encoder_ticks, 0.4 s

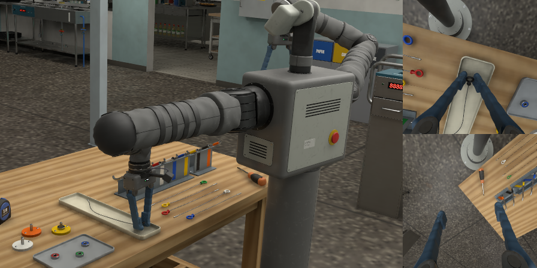R joints 137 68 -102 118 -113 140 -162, 365 -336 387, 0 0 -100, 32 95 0, 124. L joints 80 93 -108 141 -134 88 -140, 252 375 22, -7 -2 -100, -26 97 0, 16. Camera -929 1280 733, 70 -66 -28, -68 -73 6
3607,2820,883,3389,764,3638,210,124,2961,3100,814,3649,525,3045,454,16

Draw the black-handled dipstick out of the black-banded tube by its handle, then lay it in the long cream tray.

3606,2820,883,3389,764,3638,209,124,2961,3100,814,3649,525,3045,454,31
